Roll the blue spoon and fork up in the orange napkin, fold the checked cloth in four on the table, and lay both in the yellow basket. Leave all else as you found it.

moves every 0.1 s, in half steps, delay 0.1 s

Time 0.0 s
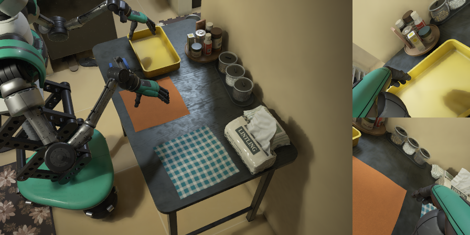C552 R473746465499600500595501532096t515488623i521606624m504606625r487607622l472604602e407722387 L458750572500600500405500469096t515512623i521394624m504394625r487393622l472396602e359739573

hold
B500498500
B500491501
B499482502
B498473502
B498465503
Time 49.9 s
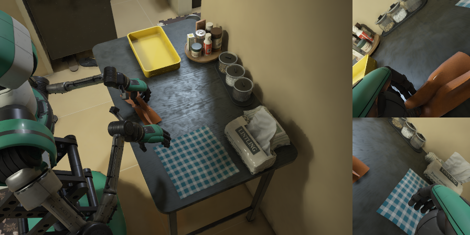C552 R476754418500600500585500552057t515511624i521583626m504582625r487583621l473585609e440727324 L459776489501600501411501455020t516470624i520434626m504436625r487440621l473439609e354747484

L500494500
L499490502t501485495i500510497
L500486500t501487497i500509498m500504499r500501500
L498488499t500490497i500507498
L500484500t500498500i500503499l500501500
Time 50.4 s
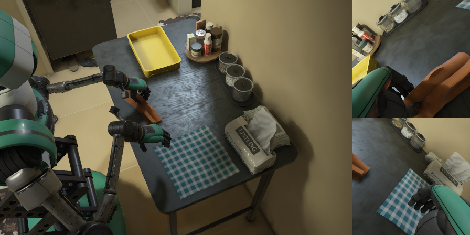C552 R476754418500600500585500552057t515511624i521583626m504582625r487583621l473585609e440727324 L459774489501600500411501455008t516462622i521438625m504439624r487440621l473439609e355747484

L500478500t500499500
L502474501501500496500r500501500
L504472501502500494500l500501500
L504482501
L502492501i500503500r500501500
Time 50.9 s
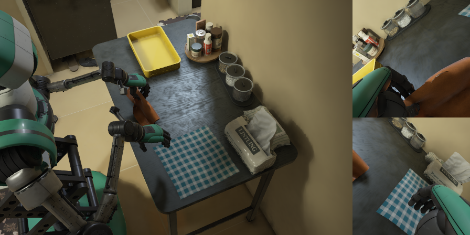C552 R476754418500600500585500552057t515511624i521583626m504582625r487583621l473585609e440727324 L460768489503600501411503455009t516463623i521439625m504439625r487441622l473440609e356747485

hold
hold
Lt500497499i500503499m500501500r500502499l500501500
hold
L499500502t500496499i500503499
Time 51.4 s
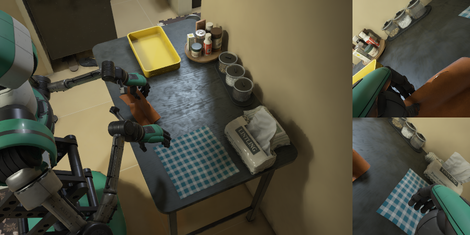C552 R476754418500600500585500552057t515511624i521583626m504582625r487583621l473585609e440727324 L460767489503600501411503455009t516463623i521439625m504440624r487442621l473441609e356747485

hold
hold
L500500500r501500500
hold
Lm500501500
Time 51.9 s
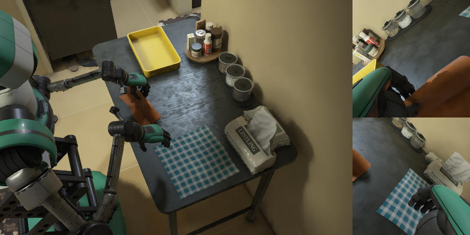C552 R476754418500600500585500552057t515511624i521583626m504582625r487583621l473585609e440727324 L460768489503600501411503455008t516463623i521439625m504440625r487442621l473442609e356747485

hold
hold
hold
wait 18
L500496500503500499500
L506476502505500493500
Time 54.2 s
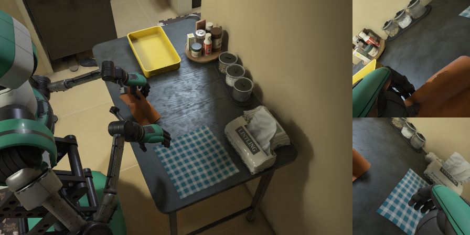C552 R476754418500600500585500552057t515511624i521583626m504582625r487583621l473585609e440727324 L460768489503600501411503455008t516463623i521439625m504440625r488442621l473442609e356747485

L511456506507500488500
L524448511507502486500
L539456516507502486500
L558472523505504487500
L571488528504506489500t500494499i500504499
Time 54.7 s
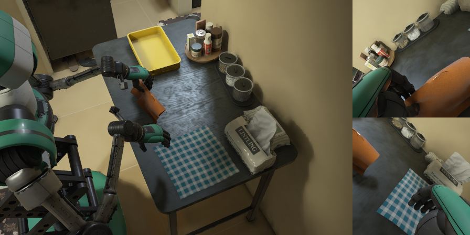C552 R476754418500600500585500552057t515511624i521583626m504582625r487583621l473585609e440727324 L467758492514599507411516457008t516463623i521439625m504440625r488442621l473442609e359746486

L578494532503506491500t500492498i500505498m500502499
L578496531503506491500t501491497i500506498m500503499l500501500
L578496531504506489500t501489496i500508498r500501500
L578496531506506489500t501487496m500504499
L578494531504506489500t501487495i499509497
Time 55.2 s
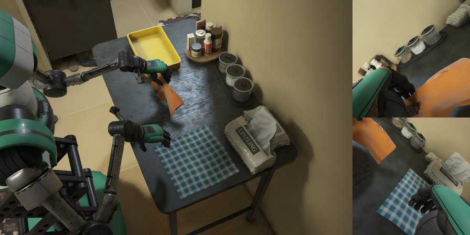C552 R476754418500600500585500552057t515511624i521583626m504582625r487583621l473585609e440727324 L487757500522597509411524462007t516462623i521440625m504440625r488442621l473443609e373744489

L578494531504506489500m500505498r500502499
L578496531504506489500t501486495i499510497l500501500
L575500527503506491500
L549514518503504492500
L519530507
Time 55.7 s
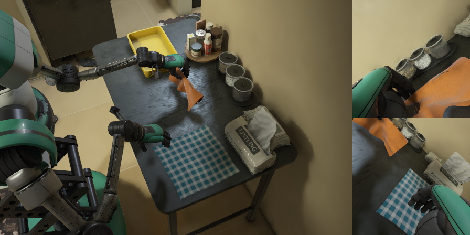C552 R476754418500600500585500552057t515511624i521583626m504582625r487583621l473585609e440727324 L507756508531595511411532468007t516462623i521440626m504440625r488443621l473444609e387738490

L492538497499502504500
L479534492497502509500t500491497i500507498m500504499r499500500
L473528492495500515500t500495499i500505499m500502500r500499500
L470526489494500517500
L470526489493500519500t500494498i499506498m500503499e493500508
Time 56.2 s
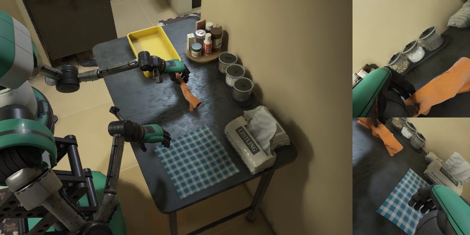C552 R476754418500600500585500552057t515511624i521583626m504582625r487583621l473585609e440727324 L504764507524597509409526468008t516463624i521440626m504440626r487442621l473444609e387739490

L472526490493500519500l500501500
L477524492492500521500t500492498m500504499
L484522492491500524500t500493498
L495518496489500530500t500492498
L506514500488500534500
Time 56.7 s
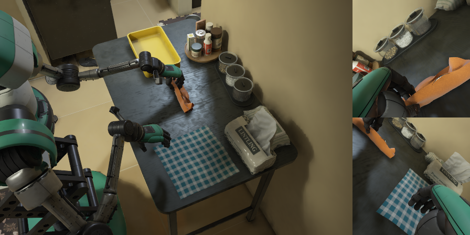C552 R476754418500600500585500552057t515511624i521583626m504582625r487583621l473585609e440727324 L497771504505600502406506467008t515464624i520441625m504441626r488442621l472445609e387738491

L512512502485500535500t501490497i500506498m500504498
L513510500485500535500t500492498i500505499m500503499e568446506
L514512503487502536500t501491497m500503499e571434509
L513514505488500534500t501489496i500505498e570432500
L508512503492500523500t501486495i500506498m501503499l500501500
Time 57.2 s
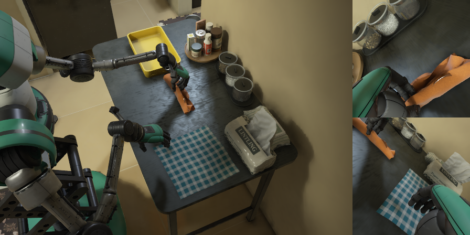C552 R476754418501600500585500552057t515511624i521583626m504582625r487583621l473585609e440727324 L500773505474596491409473468008t515466625i521443625m504442625r488442621l472445609e404726492

Lt501484495i500506498m501503499
Lt502482494m500504499
Lt502480494i500508498r500501500
hold
L498510499
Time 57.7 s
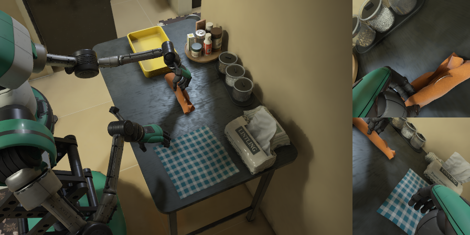C552 R476754418501600500585500552057t515511624i521583626m504582625r487583621l473585609e440727324 L500773505468594489411466469007t515465625i521443625m504442625r488442621l472446609e411719491

Lt502480493i499508497m501505498
Lr500501500l500501500
Li499508497
hold
hold
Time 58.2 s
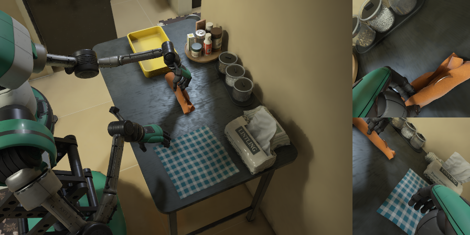C552 R476754418501600500585500552057t515511624i521583626m504582625r487583621l473585609e440727324 L500773505468594489411466469007t515465625i521443625m504443625r488443621l472446609e411720491

hold
hold
hold
hold
hold
hold
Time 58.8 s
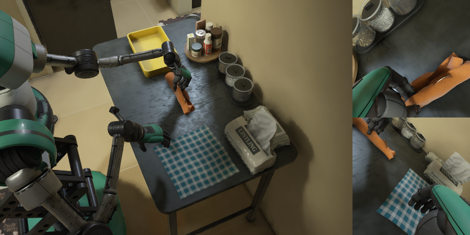C552 R476754418501600500585500552057t515511624i521583626m504582625r487583621l473585609e440727324 L500773505468594489411466469007t515465625i521443625m504443625r488443621l472447609e411720491

Lr500501500
hold
hold
Lr500502499
hold
hold
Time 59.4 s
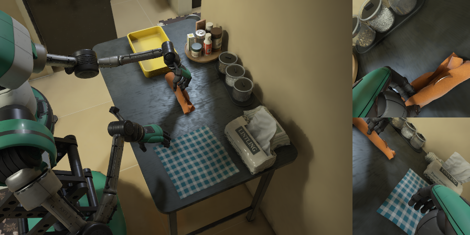C552 R476754418501600500585500552057t515511624i521583626m504582625r487583621l473585609e440727324 L500773505468594489411466469007t515465625i521443625m504443625r488443621l472447609e410720491

Lr500501500
hold
hold
hold
hold
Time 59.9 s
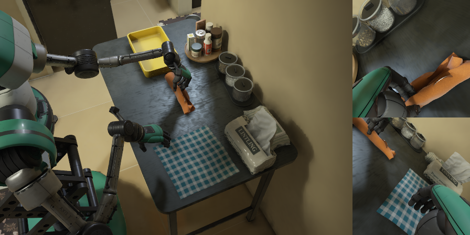C552 R476754418501600500585500552057t515511624i521583626m504582625r487583621l473585609e440727324 L500773505468594489411466469007t515465625i521444625m504443625r488443621l472447609e410720491

Lr500502499
hold
hold
hold
hold
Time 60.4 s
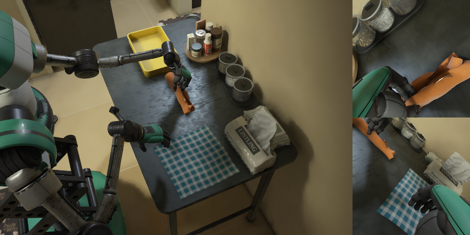C552 R476754418501600500585500552057t515511624i521583626m504582625r487583621l473585609e440727324 L500773505468594489411466469007t515466625i521444625m504443625r487444621l472447609e410720491

hold
hold
hold
Lr500501500
hold
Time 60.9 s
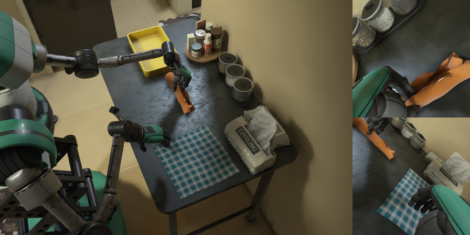C552 R476754418501600500585500552057t515511624i521583626m504582625r487583621l473585609e440727324 L500773505468594489411466469007t515465625i521444625m504443625r487444621l472447609e410720491

hold
hold
hold
Lr500502499
hold
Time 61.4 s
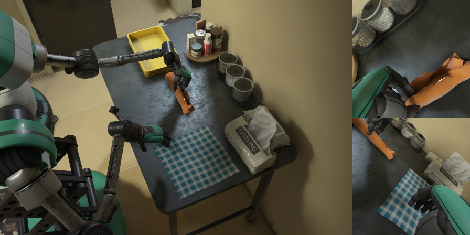C552 R476754418501600500585500552057t515511624i521583626m504582625r487583621l473585609e440727324 L500773505468594489411466469007t515465625i521444625m504443625r487444621l472447609e410720491

hold
hold
hold
hold
hold
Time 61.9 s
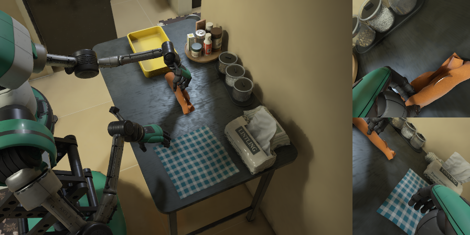C552 R476754418501600500585500552057t515511624i521583626m504582625r487583621l473585609e440727324 L500773505468594489411466469007t515465625i521444625m504443625r487444621l472447609e410720491

hold
hold
hold
hold
hold
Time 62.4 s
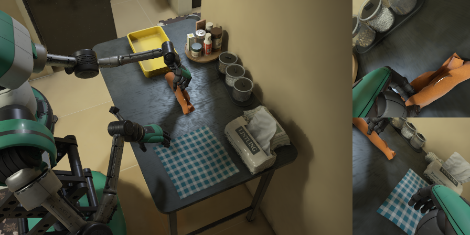C552 R476754418501600500585500552057t515511624i521583626m504582625r487583621l473585609e440727324 L500773505468594489411466469007t515465625i521444625m504443625r487444621l472447609e410720491

hold
hold
hold
hold
hold
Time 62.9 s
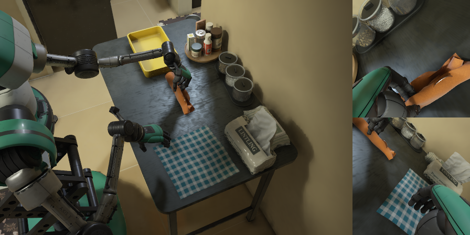C552 R476754418501600500585500552057t515511624i521583626m504582625r487583621l473585609e440727324 L500773505468594489411466469007t515465625i521444625m504443625r487444621l472447609e410720491

hold
hold
hold
hold
hold
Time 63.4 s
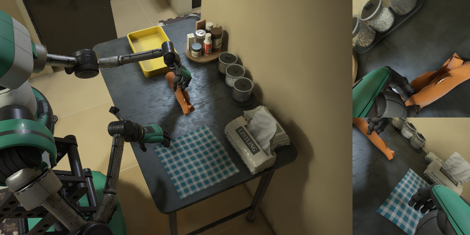C552 R476754418501600500585500552057t515511624i521583626m504582625r487583621l473585609e440727324 L500773505468594489411466469007t515465625i521444625m504443625r487444621l472447609e410720491

hold
hold
hold
hold
L501506503501500496500t502481493r501500500l500499500
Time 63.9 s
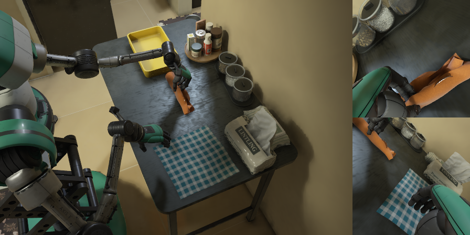C552 R476754418501600500585500552057t515511624i521583626m504582625r487583621l473585609e440727324 L500773505468594489411466469007t515465625i521444625m504443625r487444621l472447609e410720491

L505504504502500494500t501492497i500498500m500496500r500493501l499491502
L509502505503500492500t500511500i500485501m500486501r500486501l498480502
L509502505503500491500t500523500i500477500m500481500r500475500l499476501
L509502505503500491500t500527500i500477500l501479499
L509500503503500491500t500517500i500486500m500486500l502487498
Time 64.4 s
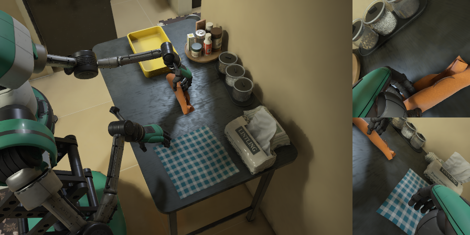C552 R476754418500600500585500552057t515511624i521583626m504582625r487583621l473585609e440727324 L502774506474596491409472469036t515478625i521427626m504428625r487426622l471425611e409721491

L509498503503500491500t500506500r500495500l502493498
L509498503503500491500l501497499
L509498503503498491500t500499500
L509500503503498491500
L509500503503500491500
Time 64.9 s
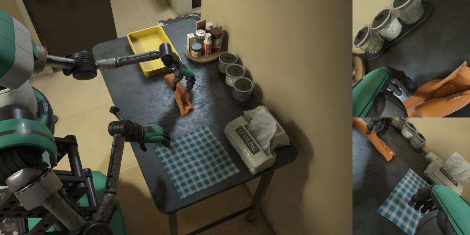C552 R476754418500600500585500552057t515511624i521583626m504582625r487583621l473585609e440727324 L505773507481598493408480467057t515489625i521417626m504418625r488417622l473415609e408723492

L509498503503500491500
L509498503503500492500
L508500503503500492500
L509500503503500491500
L507498505503500491500
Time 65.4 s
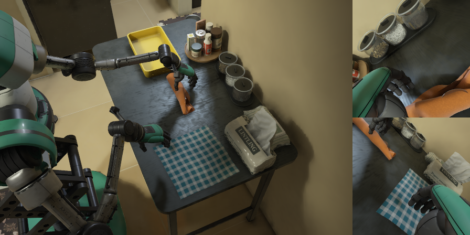C552 R476754418500600500585500552057t515511624i521583626m504582625r487583621l473585609e440727324 L507773508488599496406487467056t515489625i521417626m504417625r488417622l473415609e406724492

L501484503503500492500
L494470498503500492500
L483460489503500492500
L470458483505500493500
L462456476505500493500
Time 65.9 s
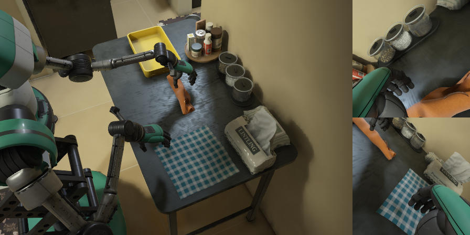C552 R476754418500600500585500552057t515511624i521583626m504582625r487583621l473585609e440727324 L506767507496600499406496467056t515489625i521417626m504417625r488417622l473415609e402727493

L460458475503500492500
L473474482
hold
hold
hold
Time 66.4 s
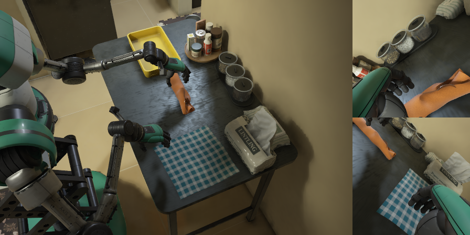C552 R476754418500600500585500552057t515511624i521583626m504582625r487583621l473585609e440727324 L500760502500600500406501467056t515489625i521417626m504417625r488417622l473415609e394732495

R545504476500498500500 L504498448
R589508454 L507496394500502500500
R614510437501498498500 L511494364e516508463
R612510436501496498500 L513494364501504498500e522490487
R612508438 L512494368501504498500e529480498
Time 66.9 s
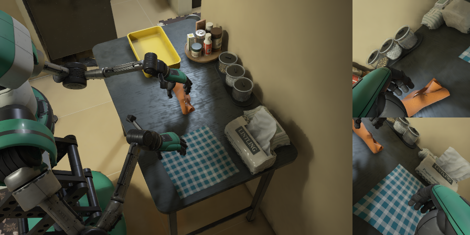C552 R493756409501600499585500553057t515511624i521583626m504582625r487583621l473585609e441722319 L501760482501600500405501468056t515489625i521417626m504417625r487417622l473415609e396734489

R610508442501498498500 L507496370500504500500e535480487
R611508440501498498500 L507496370e537490462
R608512441501498498500 L508500371500504500500e536496443
R588528456 L511516389e527500442
R560546475 L509534416
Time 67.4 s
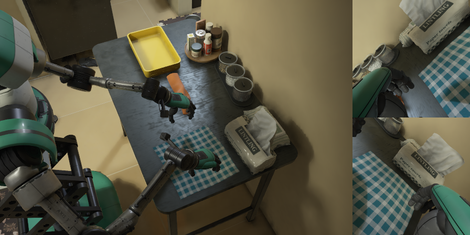C552 R522759393501600500583499556057t515511624i521583626m504582625r487583621l473585609e444716317 L503760448501600501404501471056t515489625i521417626m504417625r487417622l473415609e405730482

R527560497 L508554450498498499500
R504558508501502498500 L505558474
R494540511 L503540491500498500500
hold
L500500500
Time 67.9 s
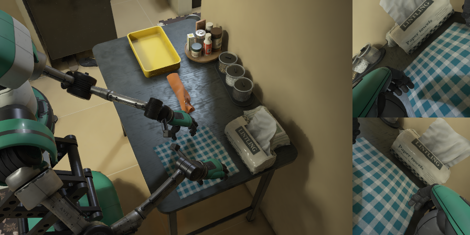C552 R527771393501600500584499555057t515511624i521583626m504582625r487583621l473585609e445720321 L505771438501600501405501470056t515489625i521417626m504417625r487417622l473415609e407731473

hold
hold
hold
R497498501
hold
hold
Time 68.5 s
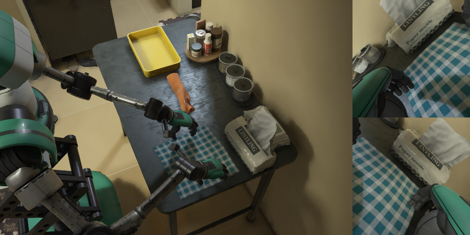C552 R527771393502600500584499555057t515511624i521583626m504582625r487583621l473585609e445720321 L505771439501600501405501470056t515489625i521417626m504417625r487417622l473415609e407731473

hold
R499512502 L499514502
R501526504 L499526502
R499532504 L499532502
R499526502 L500526500
R500516500 L500516500
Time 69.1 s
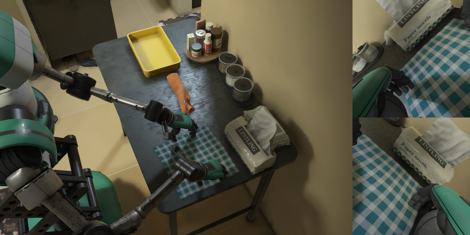C552 R527774394502600500584499555057t515511624i521583626m504582625r487583621l473585609e444722322 L504774439501600501405501470056t515489625i521417626m504417625r487417622l473415609e406732473

hold
Rt500501500 L500504500
hold
Rt500504500i500498500m500498500r500497500l500497500 Lt500497500i500502500m500503500r500503500l500503500
R500502500t500506500i500495500m500495500r500495500l500495500 Lt501495500i500504500m500505500r500505500l500505500
R500500500 L500502500i500504500m500505500r500505500l500505500
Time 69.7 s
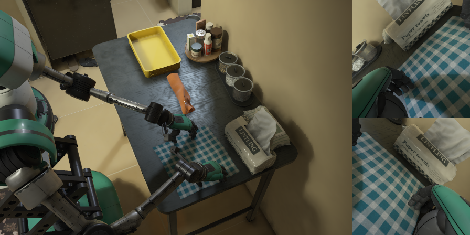C552 R527776394501600500584499555057t515511624i521582626m504582625r487582621l473584609e444722323 L505776439501600501405501470056t514489624i521418626m504418625r487417622l473416609e406732472

R500500500i500495500m500495500r500495500l500495500 Lt501495500i500505500m500505500r500505500l500505500
R499500502t500504500i500494500m500495500r500495500l500495500 L500502500t500496500i500505500m500505500r500505500l500505500
Rt500504500i500494500r500495500l500495500 Lt500496500i500506500m500505500r500505500l500505500
Rt500504500i500494500m500496500r500495500l500495500 L500502500t500496500i500506500m500505500r500505500l500505500
Rt500504500i500494500m500496500r500495500l500495500 Lt500495500i500506500m500505500r500505500l500505500
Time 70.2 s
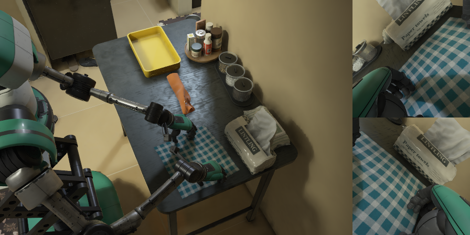C552 R526776394501600500584499555044t515516624i521575626m504575625r487575621l473576609e444722322 L505776439501600501405501470045t515485624i521424626m504425625r488425622l473424609e406732472

Rt500505500i500494500m500496500r500495500l500495500 L500502500t501495500i500506500m500505500r500505500l500505500
Rt500505500i500494500m500496500r500495500l500495500 Lt501495500i500507500m500505500r500505500l500505500
R499500502t500505500i500494500m500496500r500495500l500495500 L501502498t501495500i500507500m500505500r500505500l500505500
Rt500505500i500494500m500496500r500495500l500495500 Lt500495500i500507500m500505500r500505500l500505500
Rt500505500i500494500m500496500r500495500l500495500 Lt500494500i500507500m500505500r500505500l500505500
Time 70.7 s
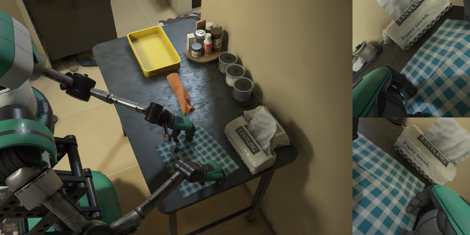C552 R526776394502600500584499555031t515521624i521566626m504569625r487567621l473569609e444722322 L505776438501600501405501470032t515480625i521433626m504432625r488432622l473431609e406732472

Rt500506500i500494500m500496501r500495500l500495500 Lt500494500i500507500m500505500r500505500l500505500
Rt500506500i500493500m500496501r500495500l500495500 Lt500494500i500507499m500505500r500505500l500505500
R499500502t500506500i500493500m500495500r500495500l500495500 Lt500494500i500508499m500505500r500506500l500505500
Rt500506500i500493500m500494500r500495500l500495500 L500504500t500493500i500507500m500505500r500506500l500505500
Rt500506500i500493499m500494500r500495500l500495500 Lt501493500i500505500m500505500r500506500l500505500
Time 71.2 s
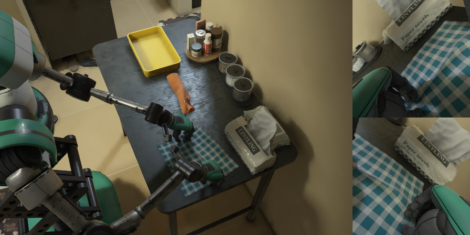C552 R526776394502600500584499555016t515529625i521556626m504563626r487560621l472561609e444722322 L505776438501600501405501470016t515473625i521443626m504440625r488440622l472439609e406732472

Rt500506500i500493498m500494500r500495500l500495500 L500502500t501493500i500506499m500505500r500506500l500505500
Rt500506499m500494499r500495500l500495500 L501504498t501492499i500506498m500506499r500506500l500505500
Rt500508499m500494499r500495500l500495500 Lt500491499m500506500r500506500l500505500
R500502500t501509499i499499500m500494500r500495500l500495500 Lt500496499i500502499m500505500r500505500l500505500
R499498502t501503499r500495500 L500500500m500505500
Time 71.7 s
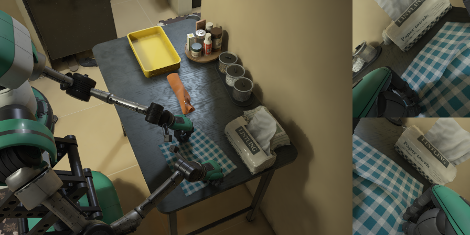C552 R526776394502600500584498555002t514534625i522550625m504553625r487552622l472553609e444722323 L505776438501600501405501470002t515466625i521450626m504448626r487450622l472447609e406732472

R501478503499498502500m500495500 L499480502499502502500t500492498i500504499m500501499
R503454503t501510497i500495498m500498498 L501454503t501486496i499507498m500502498
R502432507501498498500t502515496i500493498m500498498 L502430507501502498500t501481494i499510496m500503497
R498420512502498494500t502520494i499492497m500498498 L498420510502502494500
R497416514503498491500 L496414516503502491500e506488525
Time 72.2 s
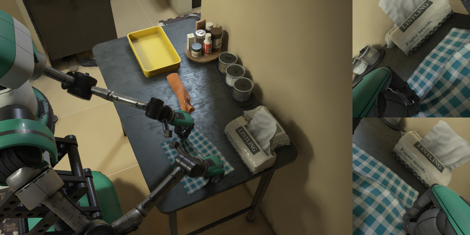C552 R526770395501600500583499556000t514536625i521549625m504549625r487547622l472549609e445720322 L505770438501600501404501471000t515465625i521450626m504449626r487453622l472451609e407731473

R495416519506500489500 L494416521506500489500t501481494m501505498e504488529
R490422533507502488500i499490496 L491424535507502486500e495492537
R485436548507504486500 L490436552508504484500e483500547
R478458566509504482500 L486460569509504482500i499509497e466506558
R474478578508506479500 L483480581509506480500
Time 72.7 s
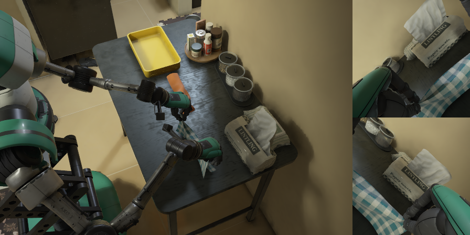C552 R525748402512599505583487555000t514539625i521550626m504549625r487547622l472549609e447718321 L504748446513599506404514474000t516465625i521451625m505449626r487453622l472451609e406729482

R470488583508508477500 L483488587509508480500
R471492579509508480500 L484492584509508482500
R482496551507504488500 L489494553507504488500
R493498519
Lm500506497
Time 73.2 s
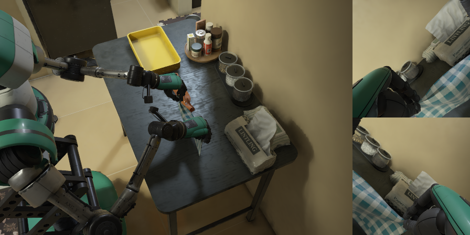C552 R519744421528595510582470549000t515539625i521550626m504549625r487547622l472549609e447725331 L501745465528595511407530480000t516464625i523450626m505449626r487453622l472451609e394731496

hold
hold
hold
L499500502
hold
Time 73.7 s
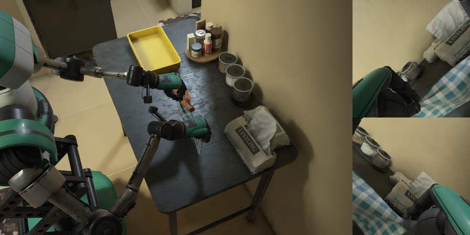C552 R519744421529595511582470549000t515539625i521550626m504549625r487547622l472549609e446726331 L501744466529595512407531481000t516464625i523450626m504449626r487453622l472451609e394731496

hold
L500500500
hold
hold
hold
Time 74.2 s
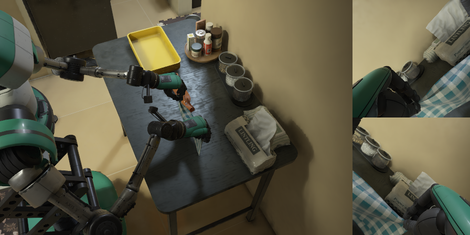C552 R519744421529595511582470549000t515539625i521550626m504549625r487547622l472549609e446726331 L501745466529595512407531481000t516464625i523450626m504449626r487453622l472451609e394731497

hold
hold
hold
R483522494503500491500 L483522494503500491500
R467542486507500481500 L466544488506500483500
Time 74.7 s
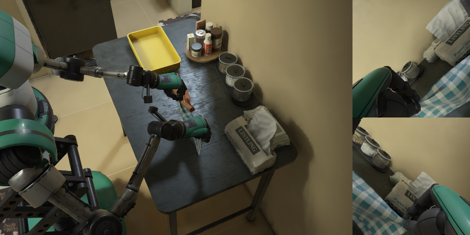C552 R519744421529595511582470549000t515539625i521550626m504549625r487547622l472549609e446726331 L501745466529595512407531481000t516464625i523450626m504449626r487453622l472451609e394731497

R452550480507500481500e447518453 L451550482507500481500
R446540478505500485500 L448538479505500485500
R444536478504500489500 L446534478506500489500
R444534478503500491500 L446534478505500491500e448516502
R448534479503500492500 L448534479503500491500e450512503
